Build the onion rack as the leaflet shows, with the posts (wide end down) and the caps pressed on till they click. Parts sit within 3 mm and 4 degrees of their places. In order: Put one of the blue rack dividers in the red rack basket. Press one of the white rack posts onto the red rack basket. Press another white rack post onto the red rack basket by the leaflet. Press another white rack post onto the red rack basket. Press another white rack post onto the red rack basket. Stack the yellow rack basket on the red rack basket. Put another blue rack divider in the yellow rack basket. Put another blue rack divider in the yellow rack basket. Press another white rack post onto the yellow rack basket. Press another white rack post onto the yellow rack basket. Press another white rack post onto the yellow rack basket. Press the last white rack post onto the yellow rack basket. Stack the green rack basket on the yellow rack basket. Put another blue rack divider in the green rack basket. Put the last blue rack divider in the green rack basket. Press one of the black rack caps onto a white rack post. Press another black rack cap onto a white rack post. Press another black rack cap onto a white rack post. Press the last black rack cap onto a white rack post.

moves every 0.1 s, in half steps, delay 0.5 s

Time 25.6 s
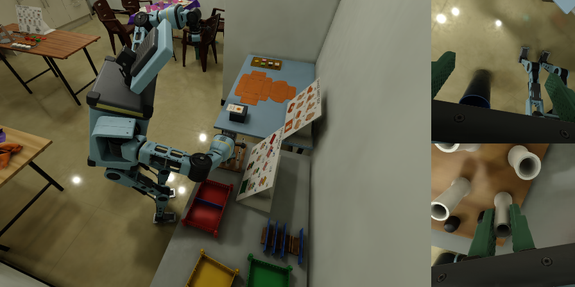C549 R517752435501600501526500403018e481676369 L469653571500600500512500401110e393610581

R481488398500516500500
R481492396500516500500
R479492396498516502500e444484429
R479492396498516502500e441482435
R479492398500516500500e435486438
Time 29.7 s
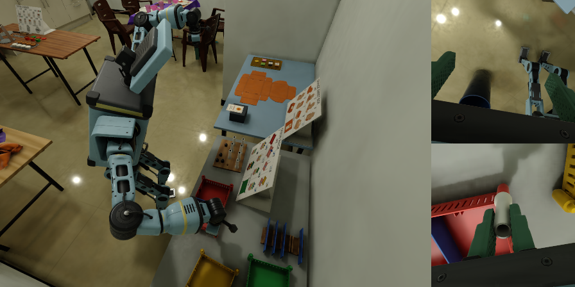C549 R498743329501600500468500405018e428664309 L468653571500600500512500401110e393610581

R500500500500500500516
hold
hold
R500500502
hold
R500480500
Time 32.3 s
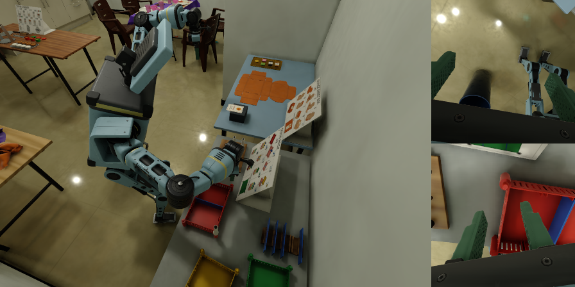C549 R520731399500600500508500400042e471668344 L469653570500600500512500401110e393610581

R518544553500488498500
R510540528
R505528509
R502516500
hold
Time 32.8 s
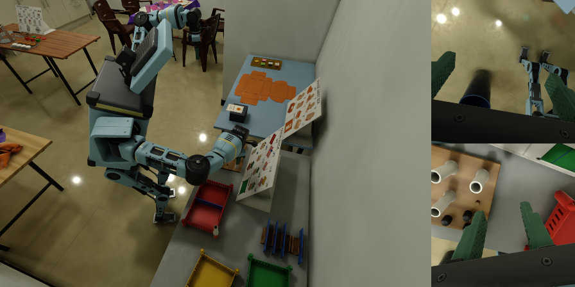C549 R529736427500600500524500403042e482672369 L469653571500600500512500401110e393610581

R500500500
hold
hold
R500512498
R502528498500498500500
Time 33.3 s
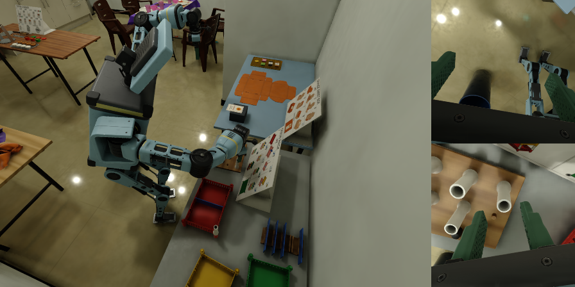C549 R531743432500600500528500404042e482675374 L469653570500600500512500401110e393610581

R502544498
R500550498
R500544500
R500528502
R500512500
R500504500
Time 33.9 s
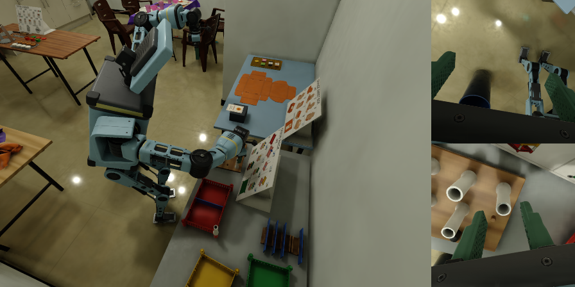C549 R531747432500600500528500404042e482678375 L469653570500600500512500401110e393610581

hold
R500500500500500500460
R500500500500500500460
R500500500500500500460
R500500500500500500473
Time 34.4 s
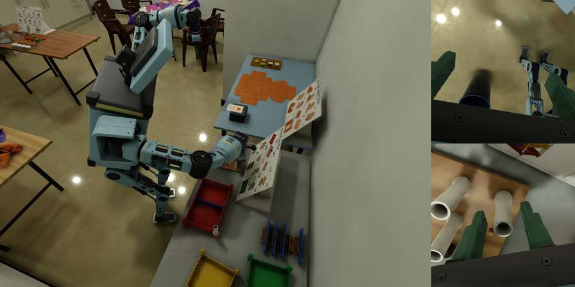C549 R531756432500600500528500404042e481681377 L469653570500600500512500401110e393610581

hold
hold
hold
hold
hold
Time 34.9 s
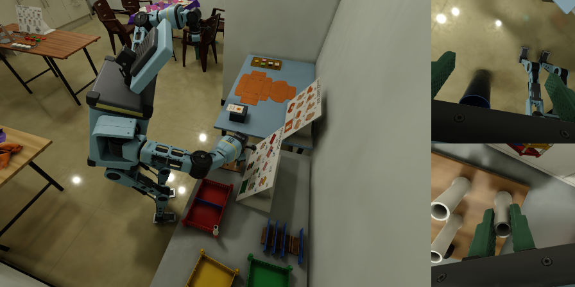C549 R531756432500600500528500404018e481681377 L469653570500600500512500401110e393610581

hold
R497472491
R493442479
R487434452
R475444423
R472454407
R470460404
R468466404e460472413
R470470406
R474484419
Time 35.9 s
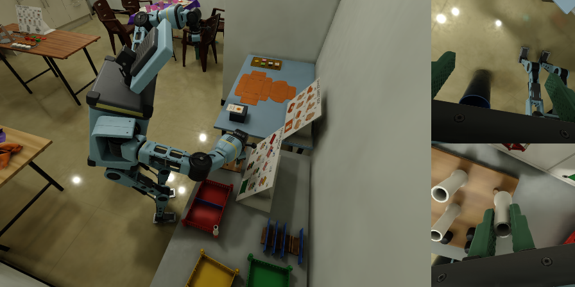C549 R529745424501600500529500404018e480675363 L469653571500600500512500401110e393610581

R481500440
R489510468
R496514489
R500510498
hold
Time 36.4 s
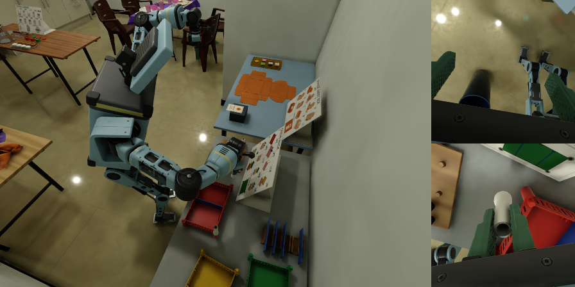C549 R521735398501600500528500404018e469669340 L469653570500600500512500401110e393610581

R500500500
hold
hold
R505500497500502500500
R507500495
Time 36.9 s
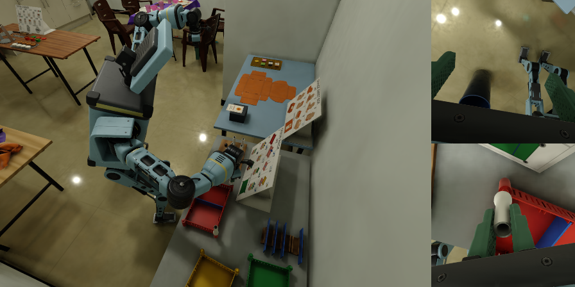C549 R520737392500600500528500404018e467669338 L469653571500600500512500401110e393610581

R505502497
R502506500
R500508500
R500510500
R500512500
R500512500
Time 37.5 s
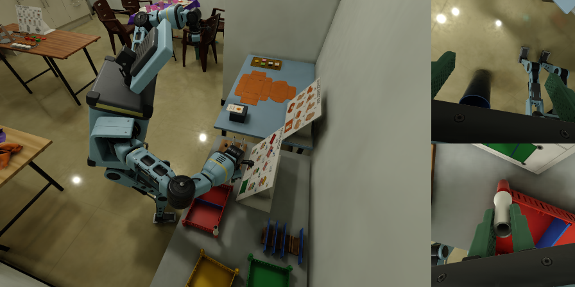C549 R520737392500600500528500404018e467670338 L469653570500600500512500401110e393610581

R500512500
R500512500
R498512500
R500510500
R500512500
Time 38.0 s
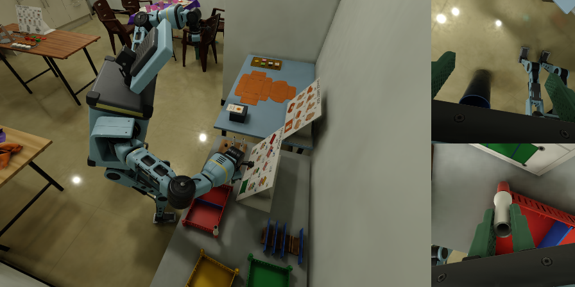C549 R520740392500600500528500404018e467671338 L469653570500600500512500401110e393610581

R500516500
R500522500
R500526500
R502500500
R500500500
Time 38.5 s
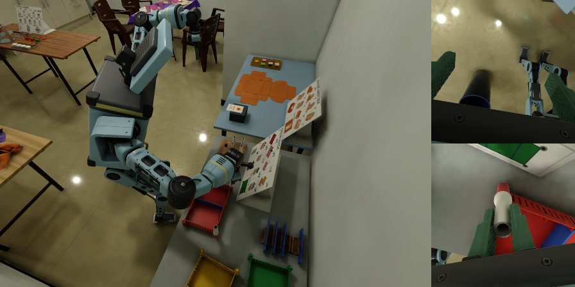C549 R520742392500600500528500404018e467672338 L468653571500600500512500401110e393610581

hold
hold
hold
hold
R500500500500500500516
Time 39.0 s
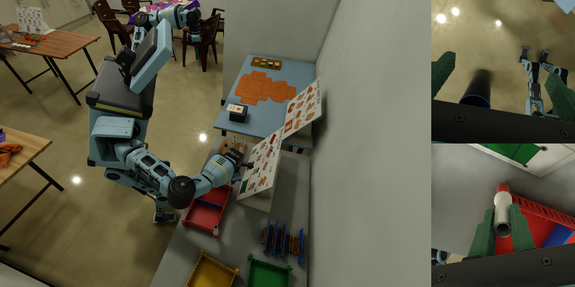C549 R521742392500600500528500404018e467672338 L469653570499600500512500401110e393610581

hold
hold
hold
R500490500
R500462500
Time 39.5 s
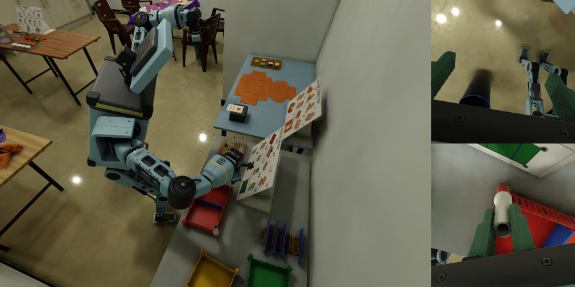C549 R520742392501600500528500404020e467672338 L469653570500600500512500401110e393610581

R501434508500502500505
R501426533
R503436561500500502503
R503468587
R503500604
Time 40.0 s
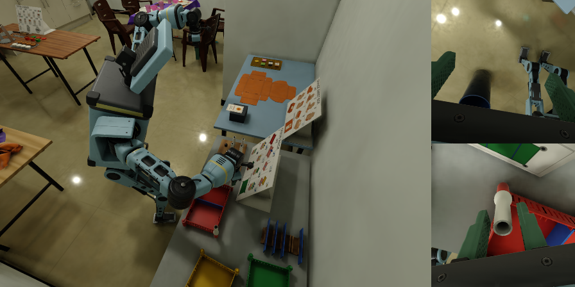C549 R520739392501600500528500404034e467670338 L469653570500600500512500401110e393610581

R504520608
R504526606e538508581
R502532606e534512584
R503532604
R503536604
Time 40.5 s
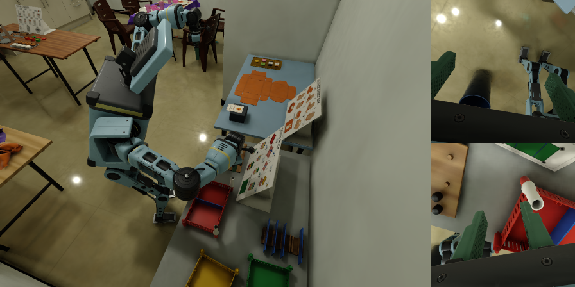C549 R521727409500600500527500404042e474667348 L469653571500600500512500401110e393610581

R504534596
R501536575
R501536549
R501528522
R501518506
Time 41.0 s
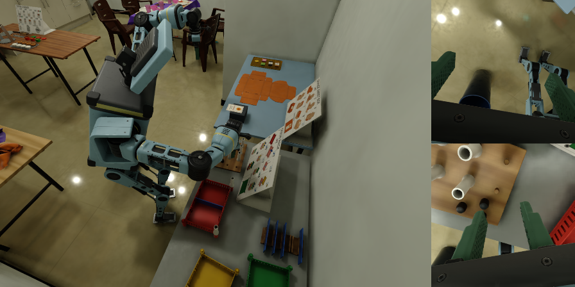C549 R521735438500600500527500404042e483672373 L469653570500600500512500401110e393610581

hold
R500502500
R500500500
hold
R500506500
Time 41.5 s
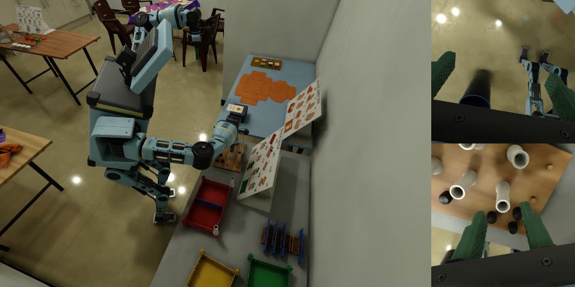C549 R521743450500600500527500404042e483676385 L469653570500600500512500401110e393610581

R498522500
R498538500500498500500
R500548500
R500548500
R498534500
R500520500
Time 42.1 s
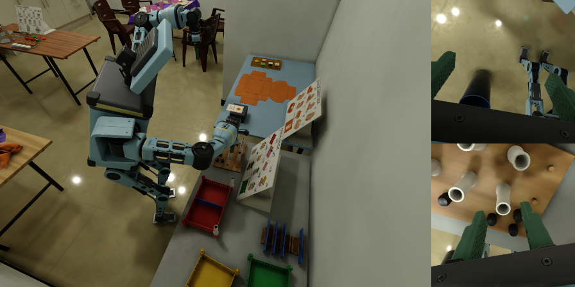C549 R521745450500600500527500404042e483677385 L469653570500600500512500401110e393610581

R500508500500500498500
hold
hold
R500500500500500500460
R500500500500500500460
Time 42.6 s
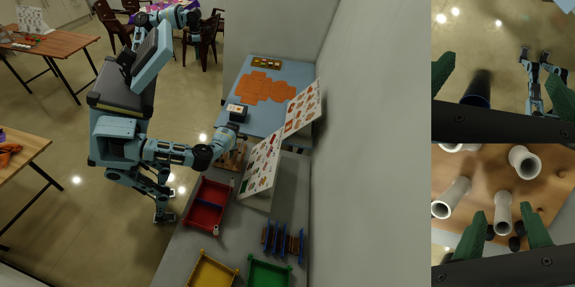C549 R521755450500600500528500404042e482682387 L469653570500600500512500401110e393610581

R500500500500500500467
hold
hold
hold
hold
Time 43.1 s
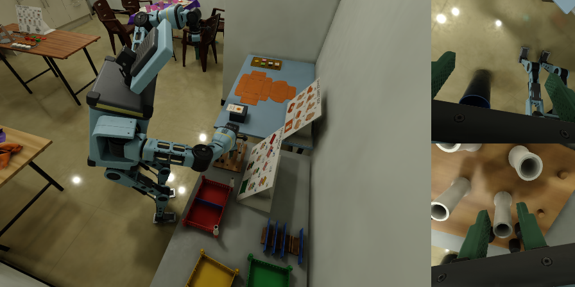C549 R521756450500600500528500404019e482682386 L469653570500600500512500401110e393610581

hold
R499470496
R492438487
R478430460
R459442435
R450456418
R445470411
R443484409
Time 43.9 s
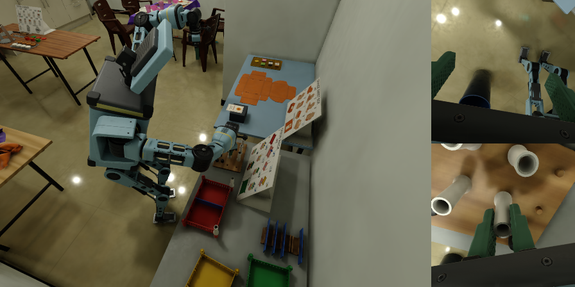C549 R520749449501600500528500404018e482679383 L469653571500600500512500401110e393610581

R443490407
R441492406
R441494406
R442494404
R442494404
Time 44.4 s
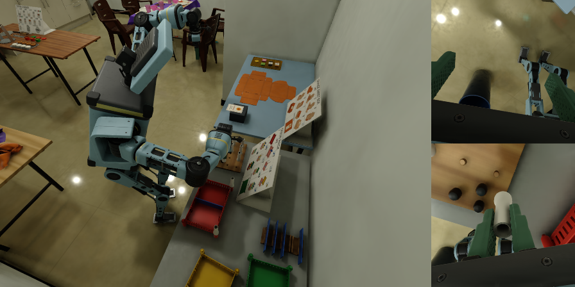C549 R508738427501600500528500404018e478673357 L469653570500600500512500401110e393610581

R443494407500502502500
R443494407e418478429
R443494407500500502500
R441492406
R441494406
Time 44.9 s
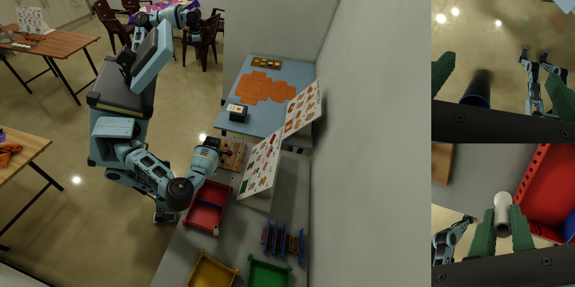C549 R492736401501600500528500404018e461670331 L469653570500600500512500401110e393610581

R443492407
R443492407
R443494407
R443496407
R445498409e388478493
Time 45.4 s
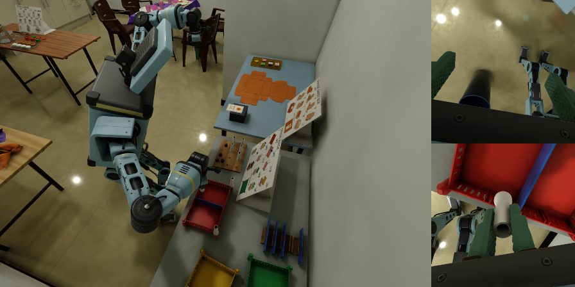C549 R477734376500600500528500404018e435664312 L469653570500600500512500401110e393610581

R454506426
R468514447
R482518469
R494518489
R498512498
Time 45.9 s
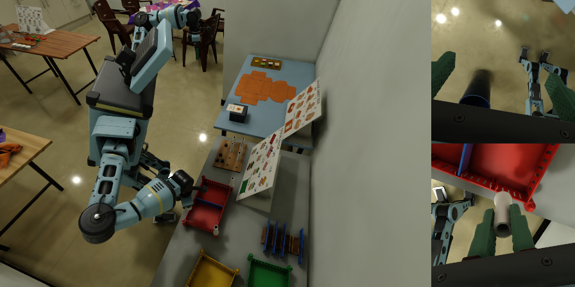C549 R462733350500600500528500404018e403657305 L469653570500600500512500401110e393610581

hold
hold
hold
R502502500
R504506501498500498500
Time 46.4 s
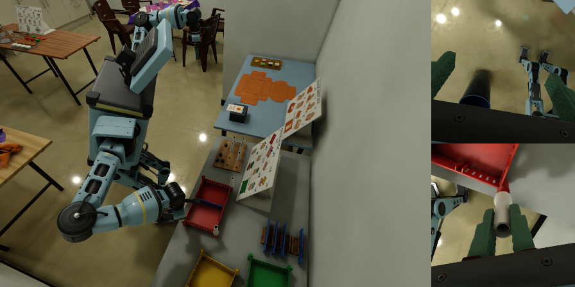C549 R458737343500600500527500404018e396655305 L469653570500600500512500401110e393610581

R504510501
R502510500
R500512500
R500512500
R500510500
R500510500
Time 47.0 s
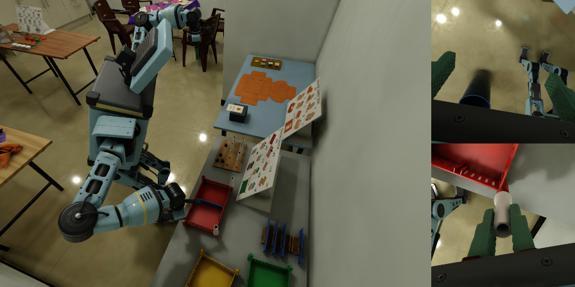C549 R458738343501600500527499404018e397656305 L469653570500600500512500401110e393610581

R500512500
R500512500
R500512500
R500514500
R500518500
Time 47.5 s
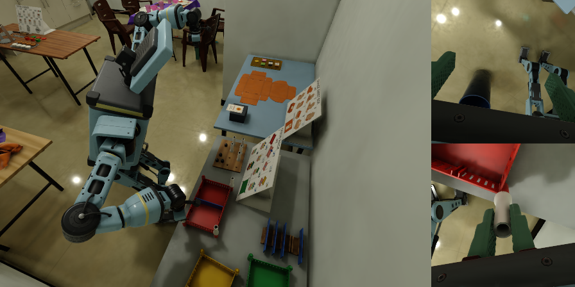C549 R458741343501600500527499404018e398656305 L469653570500600500512500401110e393610581

R502500498
R500500500
hold
hold
R500500500
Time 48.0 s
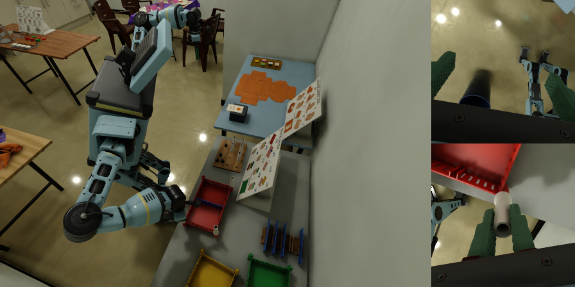C549 R458743343501600499527499404018e399656305 L468653571500600500512500401110e393610581

hold
R500500500500500498516
hold
hold
hold
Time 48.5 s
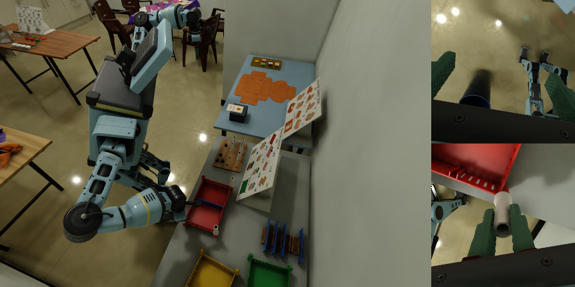C549 R458743343501600500527500404018e399656305 L469653571500600500512500401110e393610581

R500498498
R500474498
R502444502500500500504
R515434522
R534442546500500500504
R553466567
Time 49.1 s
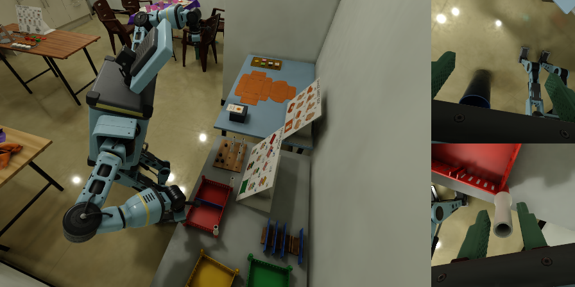C549 R458743343501600500527500404034e398656305 L469653570500600500512500401110e393610581

R563490578
R566504583
R564508584
R564510584
R564510584e613518541
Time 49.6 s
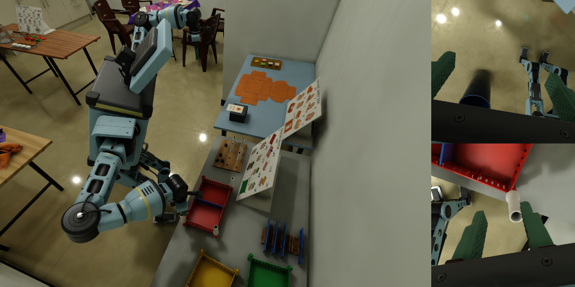C549 R464729351502600500527499404042e404657305 L468653570500600500512500401110e393610581

R564510584e606516548
R564508583
R562510584
R564508583
R564508583
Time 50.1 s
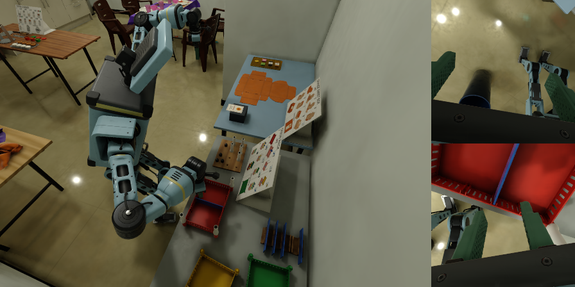C549 R482731374501600500527499404042e437664313 L469653570500600500512500401110e393610581

R564510583500500500500
R564510583e567508579
R564508583
R564508583
R562508582
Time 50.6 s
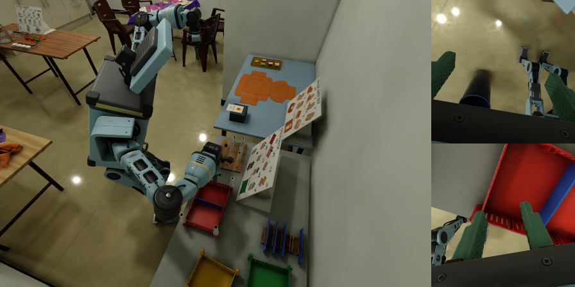C549 R499733397501600499527499404042e461669331 L469653570500600500512500401110e393610581

R562510582
R564510583
R564510583
R563512580
R553518565
